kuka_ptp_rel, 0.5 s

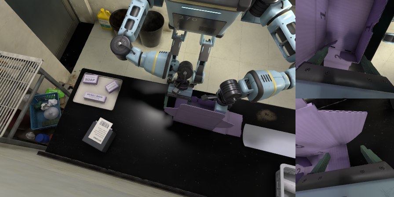R joints 101 15 -94 105 32 -87 93, 539 -1 89, 65 1 -76, 1 -100 0, 96. L joints 104 44 -89 109 74 -83 -23, 487 192 71, 7 0 -100, -100 -1 -7, 99. Torso joints 389. Base. Camera 845 -9 941, -35 -16 -92, -28 96 -5

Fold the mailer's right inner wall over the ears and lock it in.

R: PTP_REL {A1 -2.71, A2 -0.78, A3 -2.25, A4 -3.34, A5 -2.84, A6 3.18, A7 1.11}
R: GRIP(65.7)
L: PTP_REL {A1 -0.03, A2 -0.07, A3 0.00, A4 -0.24, A5 0.04, A6 0.04, A7 -0.16}
L: GRIP(98.8)
